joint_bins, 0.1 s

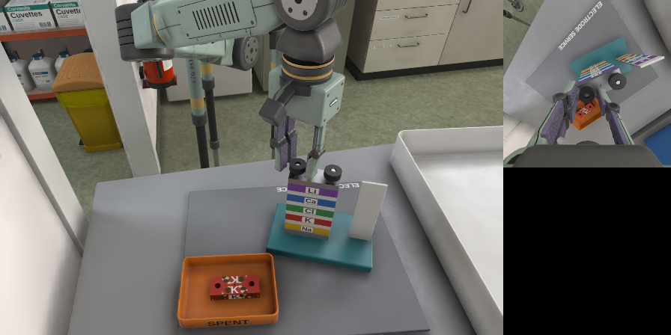R joints 30 114 -73 79 -68 110 94, 738 126 189, 0 0 -100, 62 79 0, 34. Torso joints 588. Base. Camera 1163 66 559, -74 -2 -67, -1 100 -2

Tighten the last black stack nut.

127 125 131 128 124 131 86 72 128 128 128 128
